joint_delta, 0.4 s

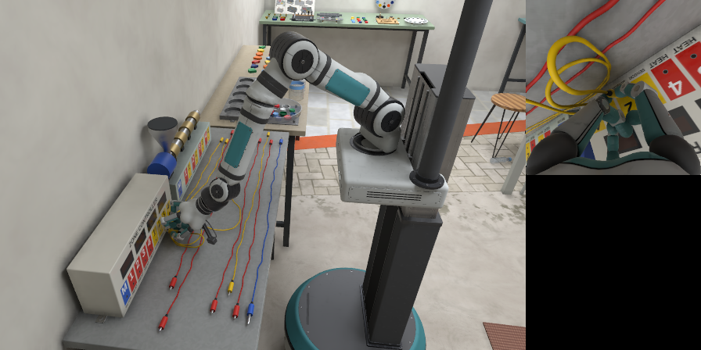R joints -28 49 108 54 -25 -28, 664 221 45, 68 -3 -73, 73 -3 68, 38, tips 0 28 100, 11 1 144, 16 22 107, -16 21 108, -11 -1 143. Torso joints 736. Base. Camera 290 1096 872, 9 -82 -56, -99 -11 0

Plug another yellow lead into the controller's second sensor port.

R509509475517512473501t500500500i481501489m500500500r500500500l517502489 B500500500
